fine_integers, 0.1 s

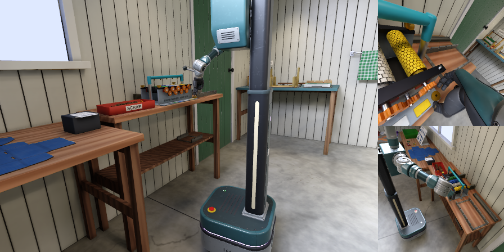R 425 -316 864, 16 6 -99, 37 -93 0, 35, tips 15 22 124, 24 72 125, 6 72 125, -10 40 66, -22 39 59. Base. Camera -290 1073 1015, 47 -84 -25, -88 -48 -4
42541,-31638,86414,-30441,-5851,-2630,3526,1487,2154,12424,2399,7164,12514,633,7196,12516,-980,4019,6572,-2157,3949,5912,0,0,0

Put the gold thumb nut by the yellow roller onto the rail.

42754,-31704,85098,-30437,-5842,-2647,3469,1433,2185,12419,2408,7131,12529,615,7217,12495,-981,4022,6562,-2135,3944,5885,-13,-7,0
